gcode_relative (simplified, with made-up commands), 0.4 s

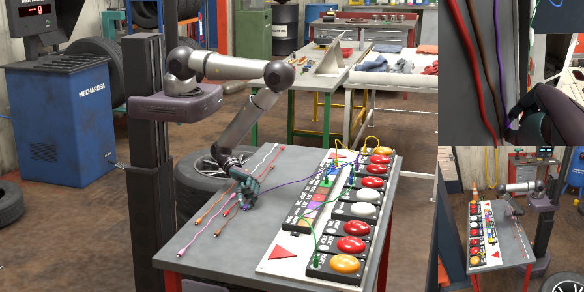R 340 -152 10, 13 -76 -63, 99 5 15, 0, tips 11 38 124, 15 60 126, 6 43 73, -10 40 65, -21 39 58. Base. Camera 877 -1640 764, -37 87 -33, 92 38 -2

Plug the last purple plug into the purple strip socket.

G91 G1 X0.8 Y-0.8 Z18.8 A0.0 B0.0 C0.0 S0.3
M100 (thumb) 1.2 6.8 -4.3
M100 (index) 2.0 -7.1 -5.2
M100 (middle) 0.0 0.1 -2.4
M100 (ring) 0.0 0.0 -2.4
M100 (little) 0.7 0.1 -2.4
